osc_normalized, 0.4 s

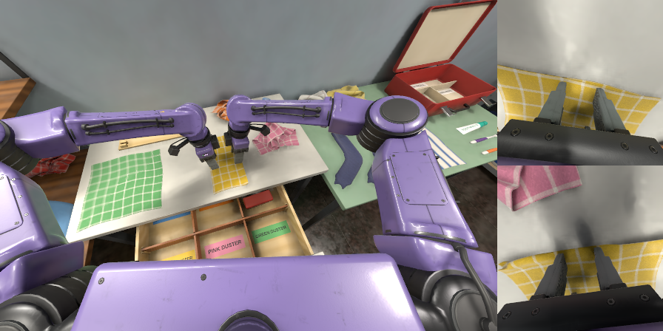R 488 33 133, -2 12 -99, -97 -25 0, 43. L 464 119 134, 3 -12 -99, 97 25 0, 43. Base. Camera 118 -2 650, 53 -2 -85, -3 -100 0

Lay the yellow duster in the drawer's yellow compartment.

[0.000, 0.000, -0.003, 0.000, 0.000, 0.000, 0.18, 0.000, 0.000, -0.004, 0.000, 0.000, 0.000, 0.19, 0.000, 0.000, 0.000]
